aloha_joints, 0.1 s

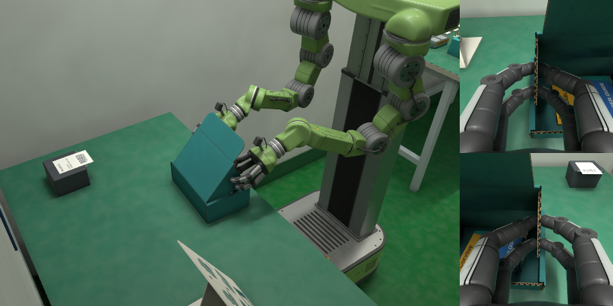R joints -15 -27 50 95 0 -62 121, 608 -117 924, 91 1 -41, 2 -100 3, 0, tips 19 -5 144, 18 12 146, -18 11 146, -18 -5 146. L joints -15 -28 54 90 2 -58 117, 617 100 924, 92 -6 -39, -8 -100 -3, 0, tips 19 5 144, 18 -7 145, -18 -7 145, -18 6 146. Torso joints 623. Base. Camera 1207 929 1830, -45 -65 -62, -83 56 1
[-0.265, -0.488, 0.939, 1.563, 0.028, -1.018, 2.049, 0.00, 0.019, 0.005, 0.144, 0.018, -0.007, 0.145, -0.018, -0.007, 0.145, -0.018, 0.006, 0.146, -0.257, -0.477, 0.872, 1.652, 0.008, -1.083, 2.111, 0.00, 0.019, -0.005, 0.144, 0.018, 0.012, 0.146, -0.018, 0.011, 0.146, -0.018, -0.005, 0.146, 0.623, 0.000, 0.000, 0.000]

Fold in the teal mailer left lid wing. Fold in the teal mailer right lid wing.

[-0.266, -0.484, 0.945, 1.550, 0.049, -1.046, 2.040, 0.00, 0.019, -0.016, 0.130, 0.018, 0.032, 0.119, -0.018, 0.027, 0.121, -0.018, -0.030, 0.120, -0.257, -0.474, 0.878, 1.645, 0.027, -1.109, 2.105, 0.01, 0.019, -0.006, 0.144, 0.018, 0.012, 0.145, -0.018, 0.012, 0.145, -0.018, -0.007, 0.145, 0.623, 0.000, 0.000, 0.000]
